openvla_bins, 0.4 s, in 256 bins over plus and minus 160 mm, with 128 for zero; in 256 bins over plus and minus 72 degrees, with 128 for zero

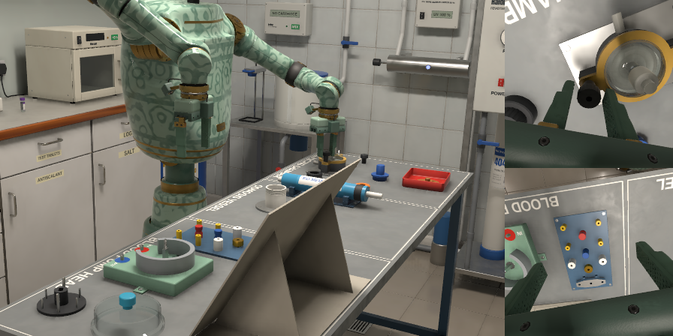R -141 -50 1629, -3 97 26, 40 -23 89, 110. L 246 -51 2256, -3 97 26, 88 -9 46, 36. Base. Camera 601, 3 -97 -26

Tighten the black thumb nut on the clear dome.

128 128 128 128 128 128 255 128 128 128 128 127 128 39 128 128 128
